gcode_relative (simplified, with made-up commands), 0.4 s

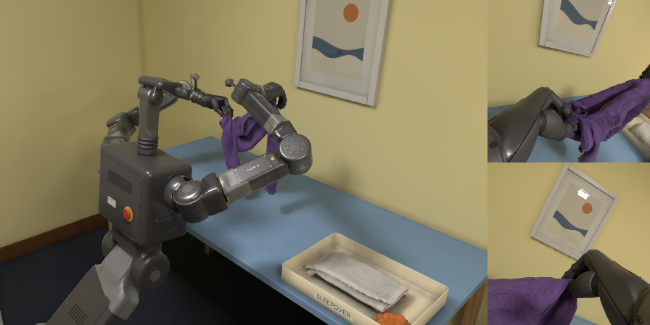R 558 -56 1242, 60 17 -78, 79 -6 60, 0, tips 13 43 124, 21 51 126, 1 50 126, -12 47 122, -28 49 109. L 558 196 1132, -6 -82 -57, -98 14 -10, 4, tips 15 -33 125, 22 -52 126, 3 -53 126, -13 -48 122, -28 -49 109. Base. Camera -680 -1166 1721, 64 66 -40, 72 -69 3

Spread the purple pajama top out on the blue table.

T2 G91 G1 X0.0 Y0.0 Z0.0 A0.0 B0.0 C0.0 S0.0
